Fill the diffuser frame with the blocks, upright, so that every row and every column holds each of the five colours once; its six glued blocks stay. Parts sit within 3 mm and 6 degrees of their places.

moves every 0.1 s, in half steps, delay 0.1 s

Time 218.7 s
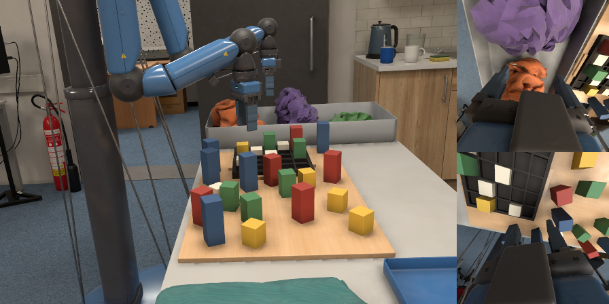C518 R506578538500600501540501408055e430539526 L534575646500600500495500400094e458538637

R439528411498474501500
R441540415498476501500
R448558425498480501500
R458578438497484499500
R470580459497488499500
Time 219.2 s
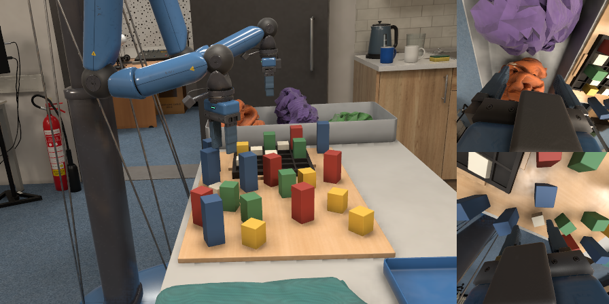C518 R490588515500600501559501419055e412537532 L534575646500600500495500400094e458538637

R484564479
R494546492
R498528496
R500514500
R498506501
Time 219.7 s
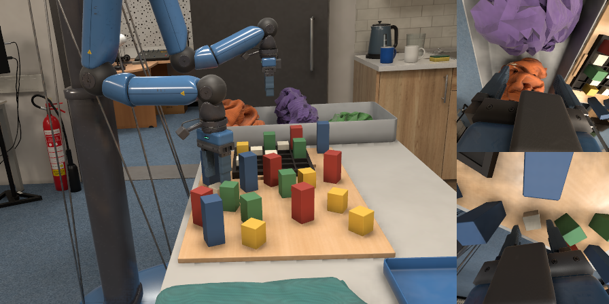C518 R486603509500600500563500423055e411536535 L534575646500600500495500400094e458538637

hold
hold
hold
R500510500500498500500
R500522500
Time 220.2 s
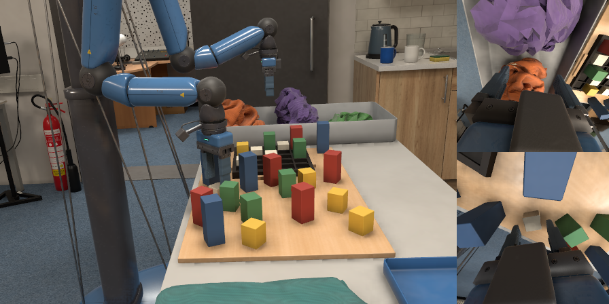C518 R486604509500600500564500423055e410536535 L534575646500600500495500400094e458538637

R500530500
R500530500
R500518500
hold
R500500500
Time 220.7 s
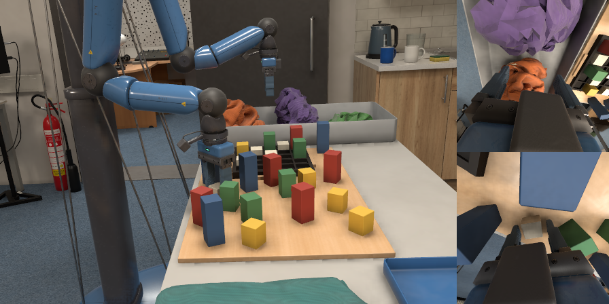C518 R486611509500600500564500423055e412536535 L534575646500600500495500400094e458538637

hold
R498500501500500500460
R500500500500500500460
R500500500500500500460
R500498500500500500460
R500498500500500500490
R500500500500500500490
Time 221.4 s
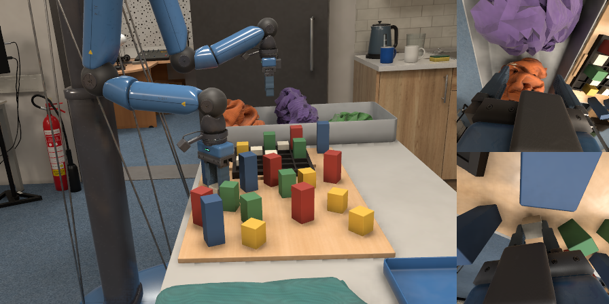C518 R486611509500600500564500423037e412536535 L534575646500600500495500400094e458538637

R500494500500500500490
R501458502
R503422503
R510402507501504502500
R520396510501508502500
R538402520500514500500
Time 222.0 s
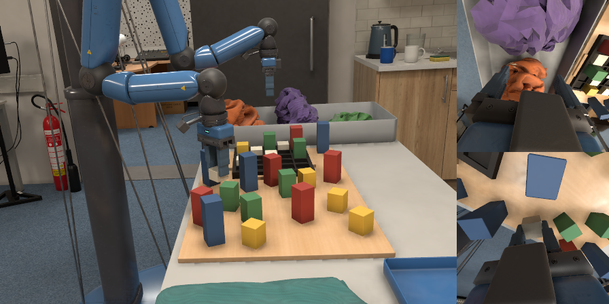C518 R487596510500600500563500422037e411536534 L534575646500600500495500400094e458538637

R556416529500520500500
R575438538501524502500
R590464546503530501500
R596490550502534499500
R595508553500534500500
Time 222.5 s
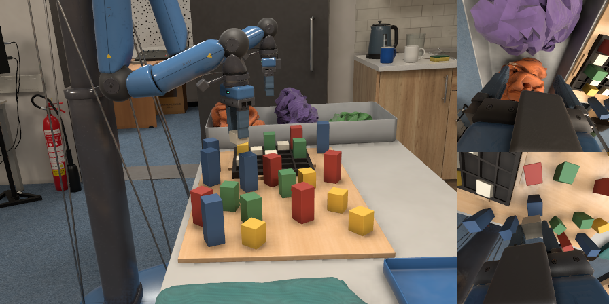C518 R504576519500600500546500411037e427539527 L534575646500600500495500400094e458538637

R595520553502532499500
R594530551502532499500
R591538548501532497500
R588544547501532497500
R585556545502530499500
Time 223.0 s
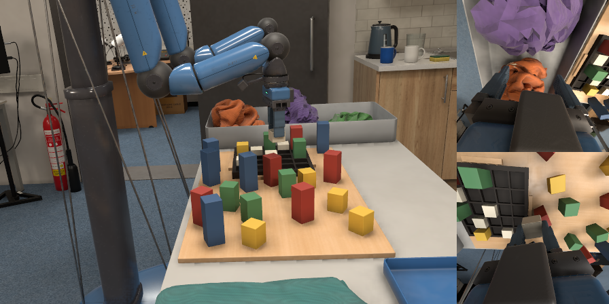C518 R530583533500600500516500401037e452538528 L534575646500600500495500400094e458538637

R576564540499526498500
R553566528499518498500
R529562515501510497500
R511544506
R503524501501502497500
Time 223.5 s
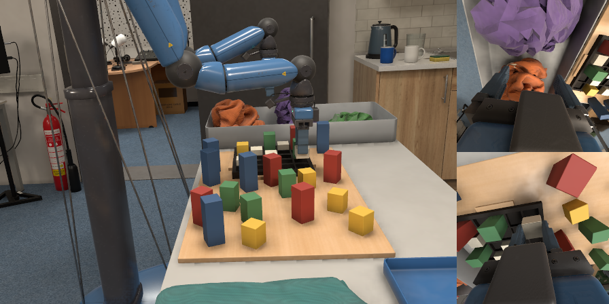C518 R547600542499600500496500400037e468533531 L535575646500600500495500400094e458538637

R498510501
R498502501500500500500
R500500500
hold
R500502500
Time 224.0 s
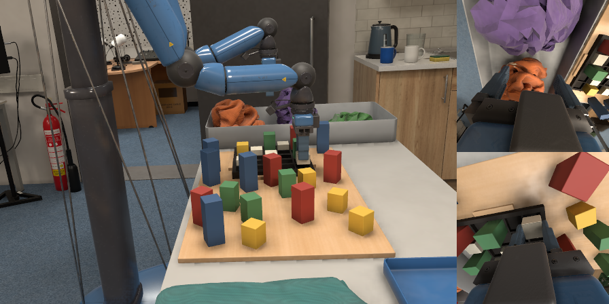C518 R547603542500600500495500400037e469533531 L534575646500600500495500400094e458538637

R499508498
R499514498
R498522501
R500528500
R500518500
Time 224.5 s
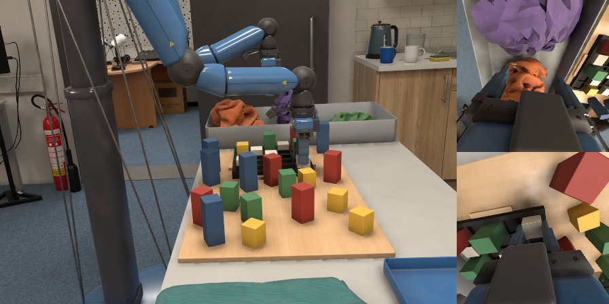C518 R547606542500600500495500400037e469532531 L534575646500600500495500400094e458538637

R500504500
hold
hold
R500502500500500500518
hold
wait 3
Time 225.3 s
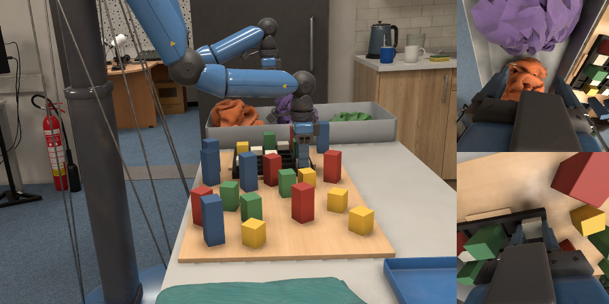C518 R547609542500600500495500400039e470532532 L534575646500600500495500400094e458538637

R500498500
R500480496
R500446491500502500500
R504428471500508500500
R509432439500516500500
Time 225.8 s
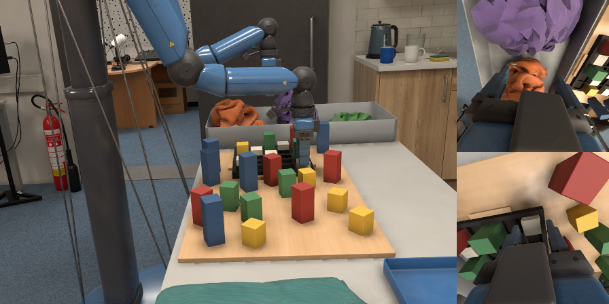C518 R547603541500600500494500400055e469533531 L535575646500600500495500400094e458538637

R512448413501522502500
R515466400501526502500
R518482392500526500500
R518492390498526501500
R516500391498528501500
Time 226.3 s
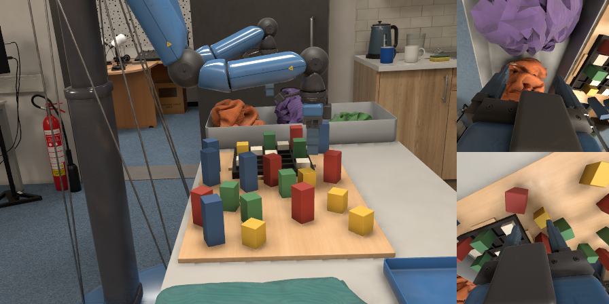C518 R551591518500600501474501403055e471532524 L534575646500600500495500400094e458538637

R518504392500528500500
R518510392500526500500
R517518393497526499500
R512524413497522499500
R508526446498514501500
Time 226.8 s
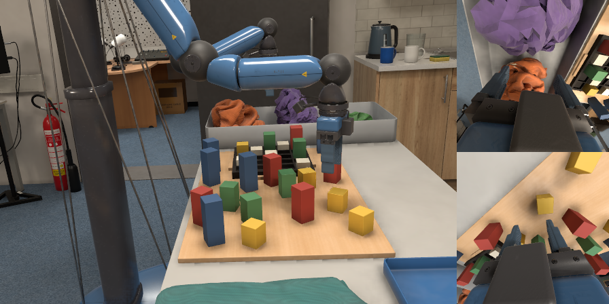C518 R556593487500600501450501414055e481526512 L534575646500600500495500400094e458538637

R505526473500506500500
R502522490499502498500
R500512500
hold
hold
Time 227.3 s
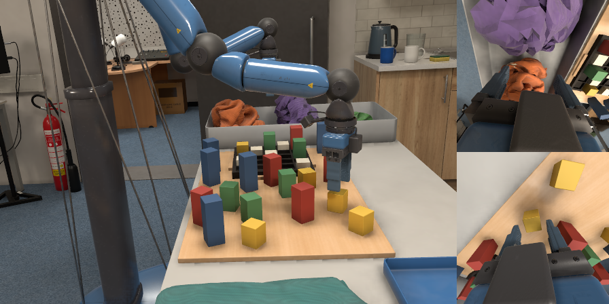C518 R557599479500600500444500417055e485522507 L534575646500600500495500400094e458538637

R500500500
hold
R500506500
R501516502
R499528503500498500500
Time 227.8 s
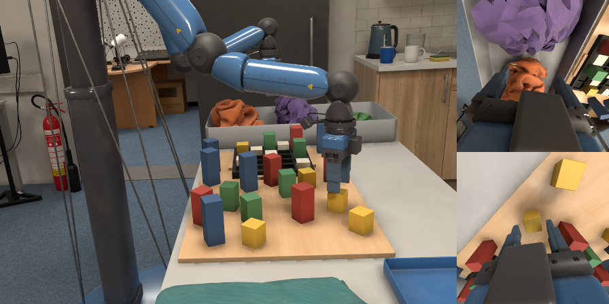C518 R557601479500600500444500417055e485522507 L534575646500600500495500400094e458538637

R498540501
R500536500
R502516499
hold
hold
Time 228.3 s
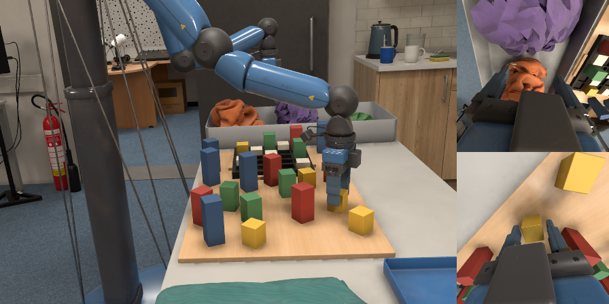C518 R557608480500600500445500417055e488519506 L535575646500600500495500400094e458538637

hold
hold
R500500500500500500460
R500500500500500500460
R500500500500500500460
R500500500500500500460
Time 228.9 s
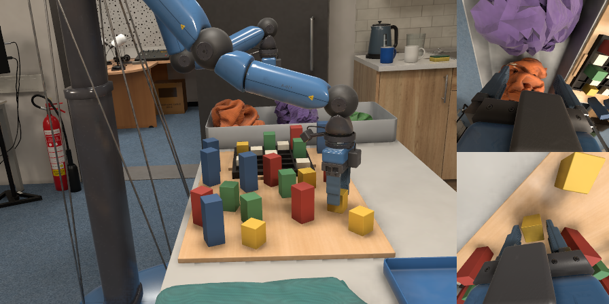C518 R557608480500600500445500417048e488519506 L534575646500600500495500400094e458538637

R500498500500500500490
R500498500500500500490
R500494500500500500490
R499464503
R496432511500498500500
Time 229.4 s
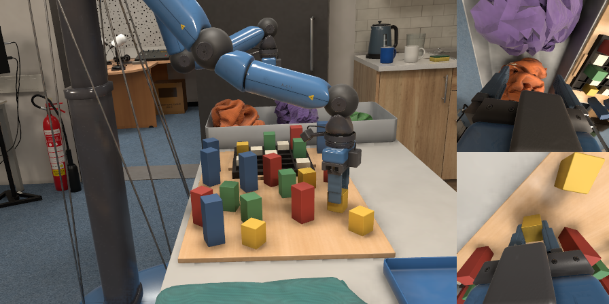C518 R557608480500600500445500417037e488519506 L534575646500600500495500400094e458538637

R490420536500494500500
R483420563500490500500
R479438583501486502500
R477458597501482502500
R475474604501480502500
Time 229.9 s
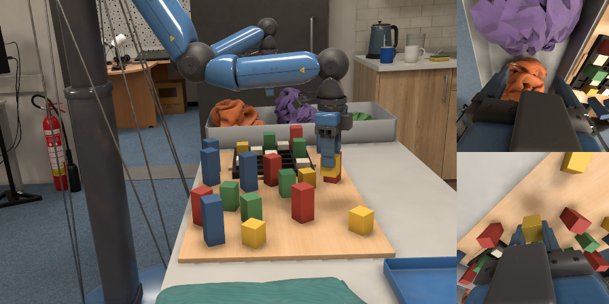C518 R554588492501600500451500413037e477528514 L534575646500600500495500400094e458538637

R475484608501480502500
R475492608501480502500
R475498608500480500500
R474500609502480499500
R474502609503482501500
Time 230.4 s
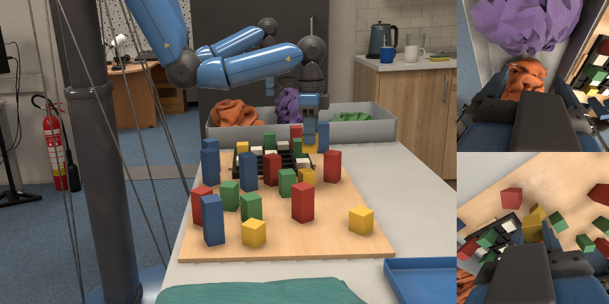C518 R548584522500600499468500405037e468533525 L535575646500600500495500400094e458538637

R475504608501482502500
R475504608500480500500
R477504608502480499500
R477502603502482499500
R481502582501486502500
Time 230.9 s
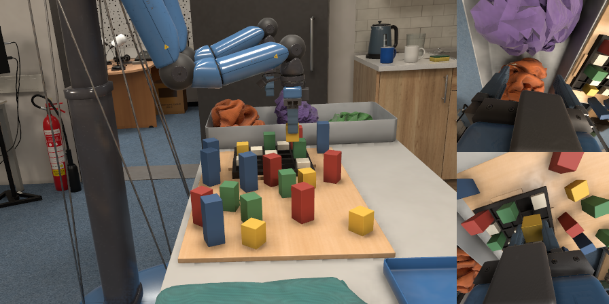C518 R541585552500600500487500401037e463535534 L535575646500600500495500400094e458538637

R487502552501490502500
R494506525502494499500
R499510507
R500508500
hold
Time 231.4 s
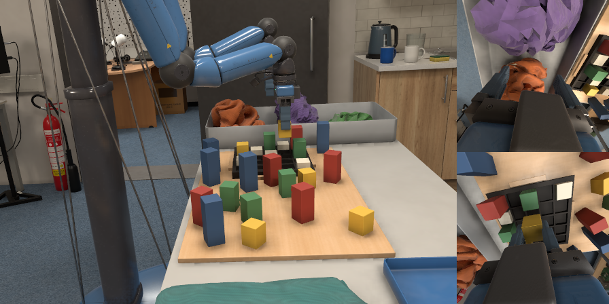C518 R538586565500600500495500400037e463534537 L534575646500600500495500400094e458538637

hold
hold
R500530500
R499560498
R499570498
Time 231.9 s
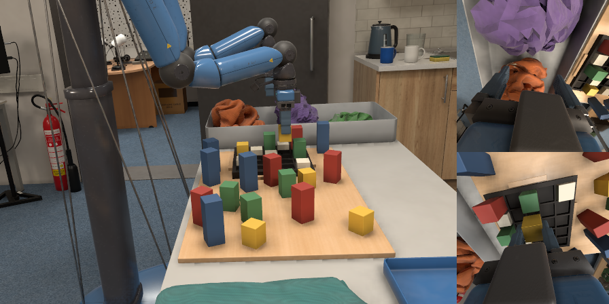C518 R538592565500600500495500400037e463534537 L534575646500600500495500400094e458538637

R502566499
R500552500
R498534501
R499518498
hold
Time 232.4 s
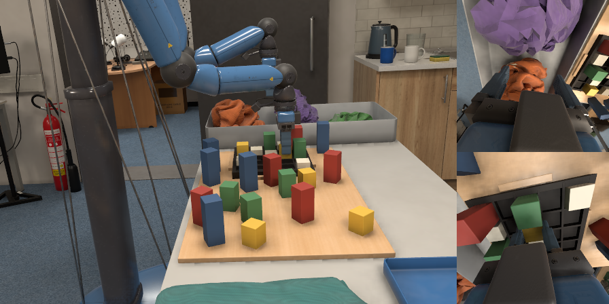C518 R538606565500600500495500400037e464534537 L534575646500600500495500400094e458538637

R500502500
hold
R500502500500500500518
hold
hold
hold
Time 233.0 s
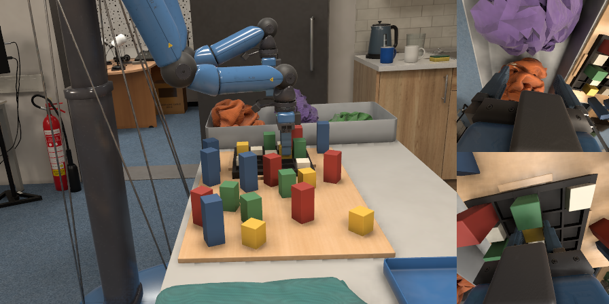C518 R538606565500600500495500400049e464534537 L534575646500600500495500400094e458538637

hold
hold
R499492498
R501460497
R500426491
R504412470500496500500
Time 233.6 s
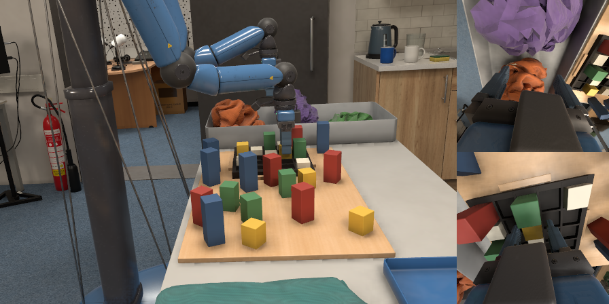C518 R538602564500600500495500400055e463534537 L534575646500600500495500400094e458538637

R508418446500490500500
R511450420499486503500
R515486400499484503500
R517516393500484500500
R515532394500482500500
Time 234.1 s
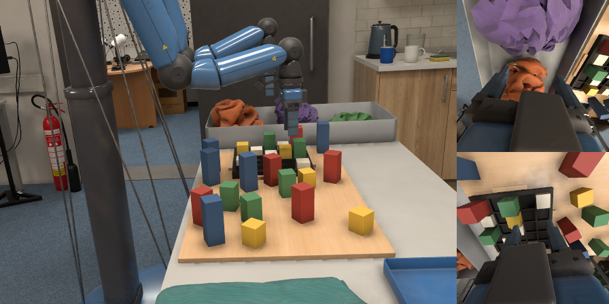C518 R541586547500600501505501400055e463535532 L534575646500600500495500400094e458538637

R516538396498482501500
R515536400497484499500
R512532417497486499500
R511526438500490500500
R506520464
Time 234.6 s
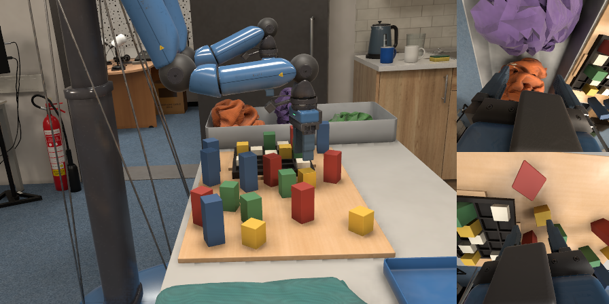C518 R545596520500600500520500402055e465534525 L534575646500600500495500400094e458538637

R501516488497498499500
R500510500
hold
hold
hold
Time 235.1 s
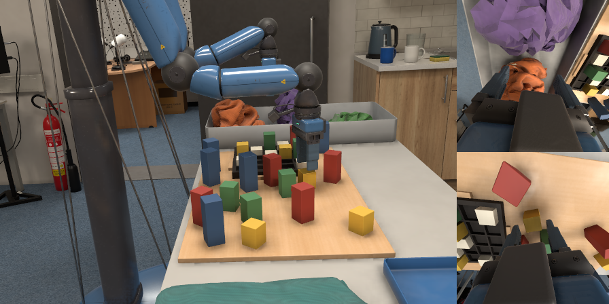C518 R546600516500600500523500403055e466534524 L534575646500600500495500400094e458538637

R499510498
R500522500
R500528500
R500530500
R500518500
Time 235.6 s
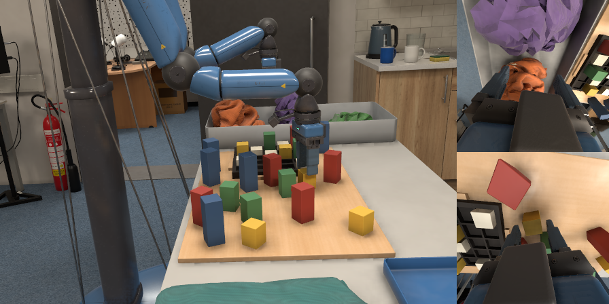C518 R546604516500600500523500403055e467534524 L534575646500600500495500400094e458538637

hold
hold
R498500501500500500460
R498500501500500500460
R500500500500500500460
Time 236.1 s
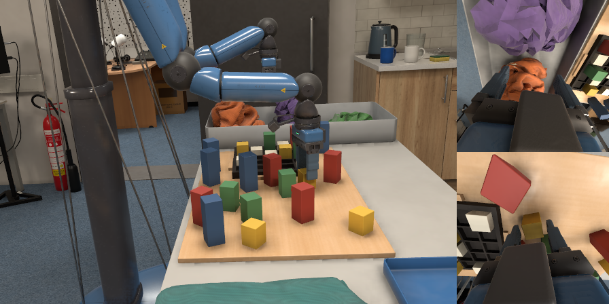C518 R545606516500600500523500403055e467533524 L534575646500600500495500400094e458538637

R500500500500500500460
R500498500500500500461
hold
R500494500
R497468508
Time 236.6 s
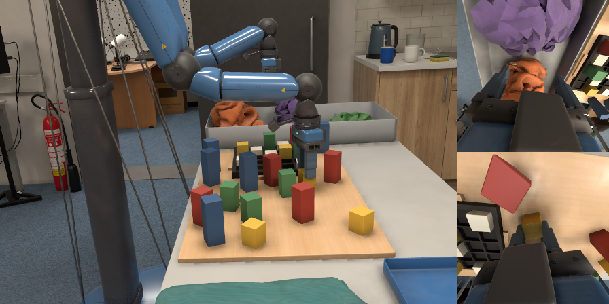C518 R545606516500600500523500403037e467533524 L534575646500600500495500400094e458538637

R490442522502502499500
R479438549500506500500
R468446579500510500500
R462458595501510502500
R459468601501510502500
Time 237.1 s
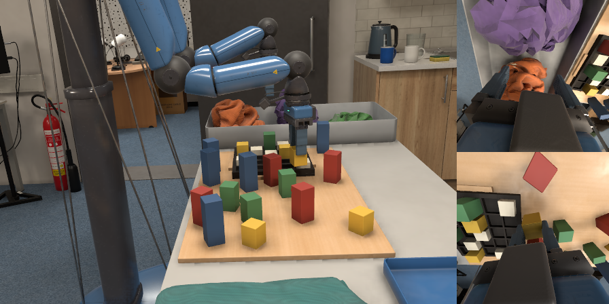C518 R540592529501600500517500402037e461536527 L534575646500600500495500400094e458538637

R459476601501512502500
R459482601501512502500
R459484603503512501500
R458486603502512499500
R458486603500510500500
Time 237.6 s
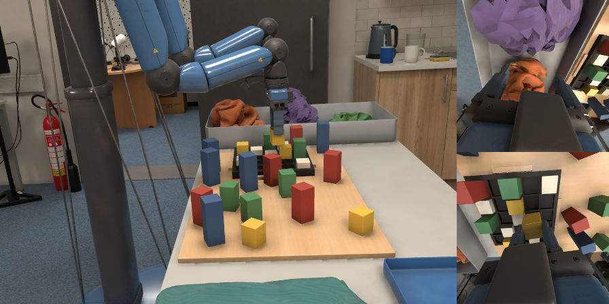C518 R529586557500600500506500400037e454537532 L535575646500600500495500400094e458538637

R458486603501510502500
R458488605503512501500
R460492600503512501500
R469496572501508502500
R483500543500504500500
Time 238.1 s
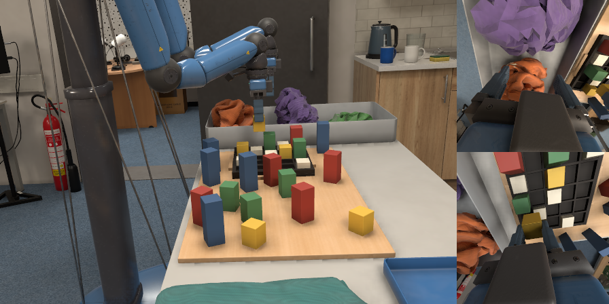C518 R518583584500600500496500400037e453537539 L534575646500600500495500400094e458538637

R491508519
R496512506
R500508500
hold
hold
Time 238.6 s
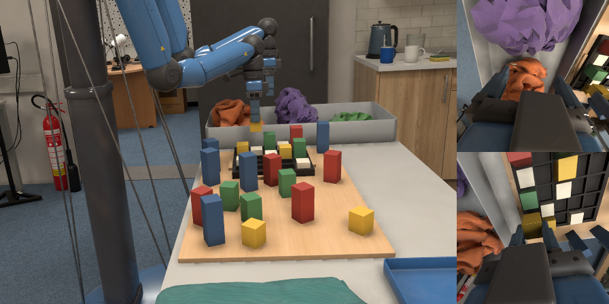C518 R517585588500600500495500400037e453536541 L534575646500600500495500400094e458538637

hold
R497530499
R497560499
R499568498
R500564500
R500552500
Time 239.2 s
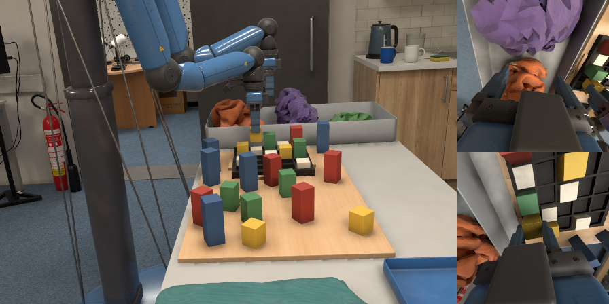C518 R517596588500600500495500400037e453537540 L534575646500600500495500400094e458538637

R500534500
R499518498
hold
hold
R500500500500500500518
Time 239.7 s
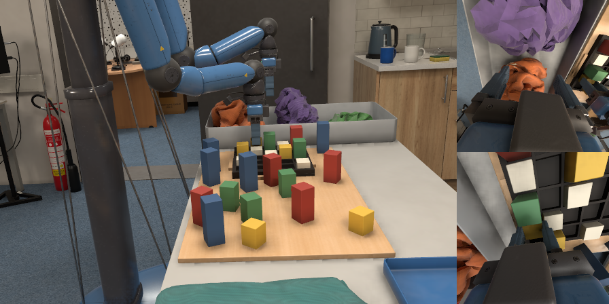C518 R517604588500600500495500400037e453537540 L534575646500600500495500400094e458538637

hold
hold
hold
hold
hold
R499492498
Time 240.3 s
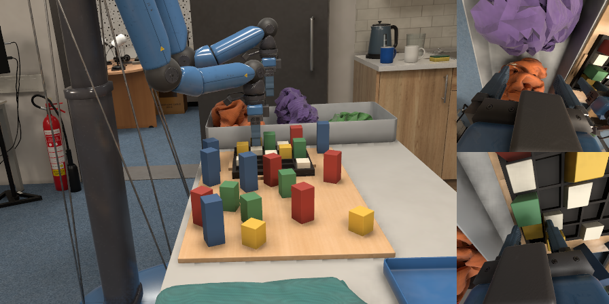C518 R517604588500600500495500400055e453537540 L534575646500600500495500400094e458538637

R499460489500502500500
R498426477500504500500
R495420452500506500500
R493434424500510500500
R491452405500512500500
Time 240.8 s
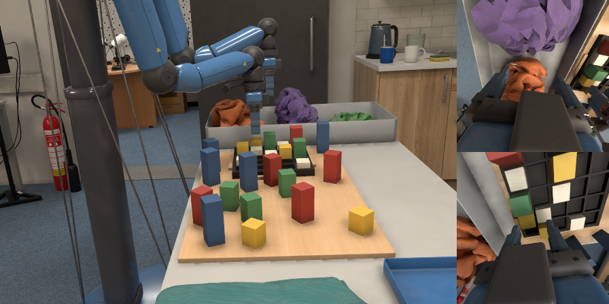C518 R516591582501600500492500400055e450538537 L535575646500600500495500400094e458538637

R491468394499514503500
R491480390499514503500
R491488390498514501500
R490496388497514499500
R490500388498514501500
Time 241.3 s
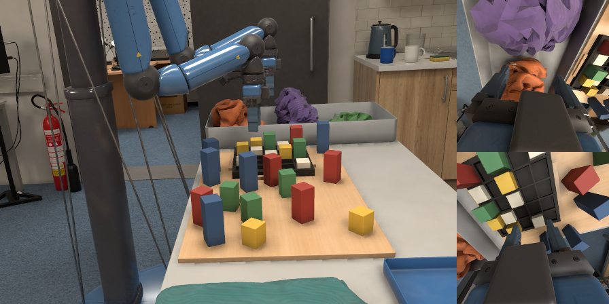C518 R514583554500600501480501402055e439539528 L534575646500600500495500400094e458538637

R490504388498514501500
R490506388498516501500
R490508388498516501500
R492510387497514499500
R490512388497514499500
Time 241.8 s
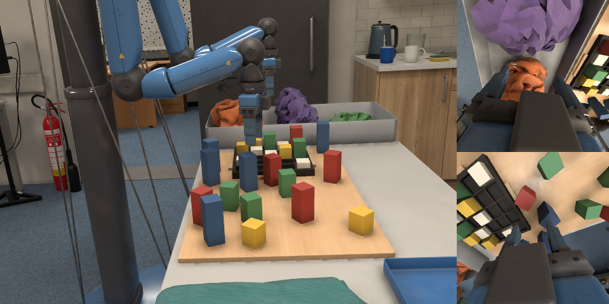C518 R511584523500600501466501406055e433539527 L534575646500600500495500400094e458538637

R491512390498514501500
R491514390498514501500
R490514388498514501500
R490514388498514501500
R492514387497514499500
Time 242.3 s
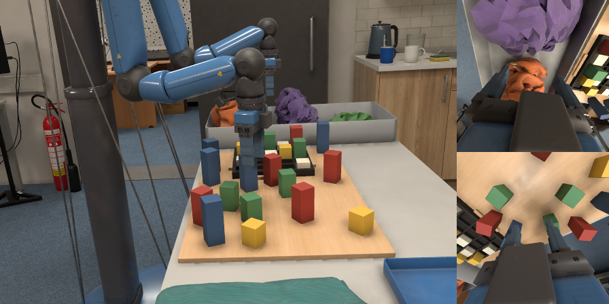C518 R509587492500600501454501411055e437539526 L534575646500600500495500400094e458538637

R491516390497514499500
R491518390498516501500
R491520390498516501500
R492522391498514501500
R492526407498512501500
